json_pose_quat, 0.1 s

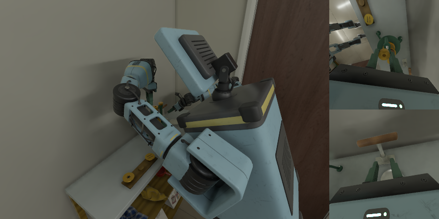R 604 -344 108, 76 13 -64, 17 -99 0, 33. L 513 -27 312, 0 1 -100, 91 -40 0, 30. Base. Camera -58 530 636, 58 -70 -43, -78 -63 -3
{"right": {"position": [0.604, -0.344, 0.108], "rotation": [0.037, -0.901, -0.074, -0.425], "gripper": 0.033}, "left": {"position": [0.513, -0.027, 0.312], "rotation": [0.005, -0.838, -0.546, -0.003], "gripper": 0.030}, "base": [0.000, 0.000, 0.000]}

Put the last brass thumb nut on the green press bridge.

{"left": {"position": [0.520, -0.042, 0.306], "rotation": [0.001, -0.840, -0.542, -0.002], "gripper": 0.023}}
